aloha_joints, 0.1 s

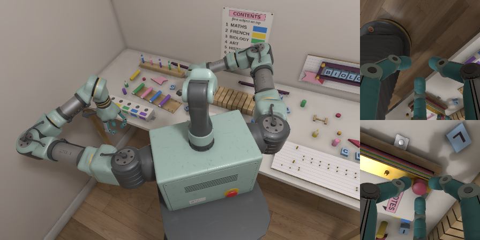R joints 94 24 -111 99 -113 83 -83, 488 -93 75, 0 0 -100, 69 -72 0, 29, tips 0 -22 147, 19 11 146, -20 11 146. L joints 83 64 -68 129 -130 131 49, 369 303 215, 0 -1 -100, 85 52 0, 29, tips 0 23 147, 19 -11 147, -20 -11 147. Torso joints 367. Base. Camera -321 78 996, 64 -5 -77, -21 -97 -10
[1.453, 1.123, -1.184, 2.250, -2.264, 2.286, 0.850, 0.21, 0.000, 0.023, 0.147, 0.019, -0.011, 0.147, -0.020, -0.011, 0.147, 1.649, 0.414, -1.942, 1.735, -1.973, 1.450, -1.444, 0.20, 0.000, -0.022, 0.147, 0.019, 0.011, 0.146, -0.020, 0.011, 0.146, 0.367, 0.000, 0.000, 0.000]

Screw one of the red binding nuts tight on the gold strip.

[1.453, 1.122, -1.184, 2.249, -2.263, 2.286, 0.849, 0.21, 0.000, 0.023, 0.147, 0.020, -0.011, 0.147, -0.020, -0.012, 0.147, 1.692, 0.394, -2.010, 1.732, -1.912, 1.381, -2.058, 0.21, 0.000, -0.022, 0.147, 0.019, 0.011, 0.146, -0.020, 0.012, 0.146, 0.367, 0.000, 0.000, 0.000]
